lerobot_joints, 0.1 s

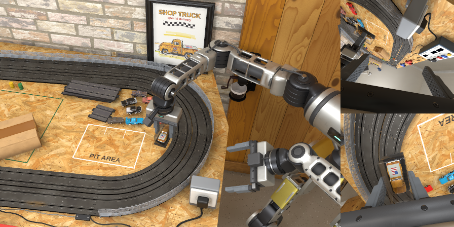R joints 86 75 -79 93 -91 97 -17, 424 -437 138, 0 0 -100, 57 -82 0, 43. L joints 117 11 -102 118 -124 48 -82, 384 -147 239, 50 -62 -60, 63 74 -25, 110. Torso joints 370. Camera 832 222 1083, -37 -56 -74, -83 55 0
{"right_j1.pos": 85.6, "right_j2.pos": 75.1, "right_j3.pos": -78.8, "right_j4.pos": 93.1, "right_j5.pos": -90.8, "right_j6.pos": 96.9, "right_j7.pos": -16.8, "right_grip.pos": 39, "left_j1.pos": 116.6, "left_j2.pos": 10.8, "left_j3.pos": -102.0, "left_j4.pos": 117.9, "left_j5.pos": -124.2, "left_j6.pos": 47.7, "left_j7.pos": -82.5, "left_grip.pos": 100, "t1.pos": 369.7}

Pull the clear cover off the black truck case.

{"right_j1.pos": 91.0, "right_j2.pos": 71.9, "right_j3.pos": -79.9, "right_j4.pos": 97.3, "right_j5.pos": -88.2, "right_j6.pos": 101.0, "right_j7.pos": -5.0, "right_grip.pos": 32, "left_j1.pos": 110.9, "left_j2.pos": 11.4, "left_j3.pos": -102.7, "left_j4.pos": 118.8, "left_j5.pos": -141.0, "left_j6.pos": 45.7, "left_j7.pos": -79.2, "left_grip.pos": 100, "t1.pos": 370.2}
